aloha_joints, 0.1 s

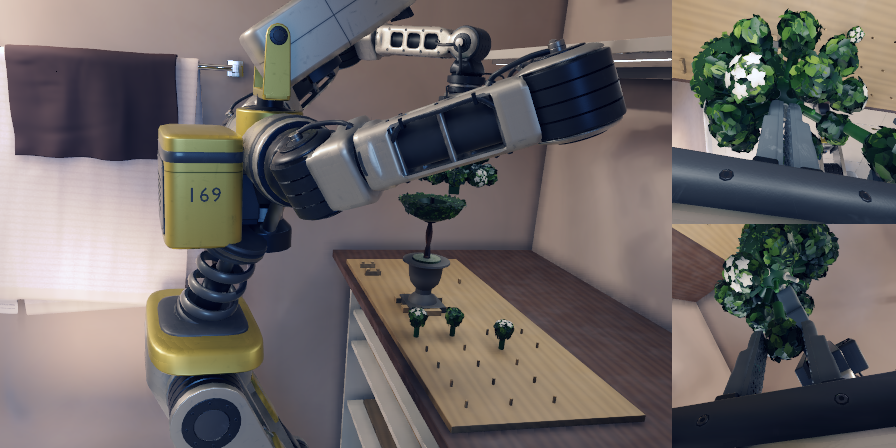R joints 122 46 -105 109 -34 36 161, 427 1 1168, 13 87 -48, -92 29 28, 33. L joints 133 21 -113 88 -50 88 45, 427 74 1122, 0 0 -100, -22 -97 0, 4. Torso joints 387. Base. Camera -163 -886 1255, 33 91 -25, 94 -33 6
[2.319, 0.366, -1.964, 1.540, -0.875, 1.536, 0.794, 0.03, 2.130, 0.797, -1.833, 1.899, -0.596, 0.622, 2.807, 0.30, 0.387, 0.000, 0.000, 0.000]

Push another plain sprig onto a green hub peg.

[2.319, 0.366, -1.964, 1.539, -0.875, 1.536, 0.794, 0.00, 2.071, 0.824, -1.817, 1.944, -0.598, 0.526, 2.771, 0.29, 0.387, 0.000, 0.000, 0.000]
